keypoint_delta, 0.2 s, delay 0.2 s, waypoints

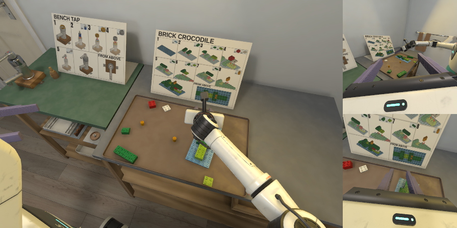R 129 609 478, 15 64 75, 98 0 -19, 45. L -424 427 301, 96 7 26, 27 -29 -92, 128. Base. Camera 692, -1 80 60, 100 1 0

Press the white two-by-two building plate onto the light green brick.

R443495539439501481440500524 L499500500 B500500500
